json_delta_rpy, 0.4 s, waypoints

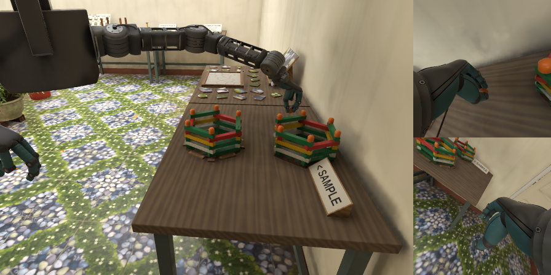R 563 -63 953, 0 0 -100, 51 86 0, 61, tips 15 9 125, 23 84 125, 7 84 125, -10 40 66. L 388 864 868, 0 0 -100, -5 -100 0, 10, tips 16 -34 124, 24 -58 125, 6 -60 126, -10 -40 59. Base. Camera 1148 126 1280, -80 37 -48, 42 91 -1

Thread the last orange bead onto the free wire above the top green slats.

{"right": {"position": {"x": 0.2, "y": -0.5, "z": 0.1}, "thumb": {"thumb_x": -0.2, "thumb_y": 0.1, "thumb_z": 0.0}, "index": {"index_x": 0.1, "index_y": 0.3, "index_z": -0.1}, "middle": {"middle_x": -0.1, "middle_y": 0.5, "middle_z": -0.5}, "ring": {"ring_x": 0.0, "ring_y": 0.0, "ring_z": 0.1}}, "left": {"position": {"x": 28.3, "y": -93.7, "z": 31.5}, "rotation": {"roll": -0.3, "pitch": 0.2, "yaw": -4.1}, "grip": 0.00, "thumb": {"thumb_x": 1.0, "thumb_y": -18.0, "thumb_z": -6.0}, "index": {"index_x": -2.0, "index_y": 8.0, "index_z": -3.0}, "middle": {"middle_x": -1.0, "middle_y": 10.0, "middle_z": -4.0}, "ring": {"ring_x": 0.0, "ring_y": -1.5, "ring_z": -2.9}}, "base": {"forward": 0.0, "left": -0.1, "turn_left": 0.0}}
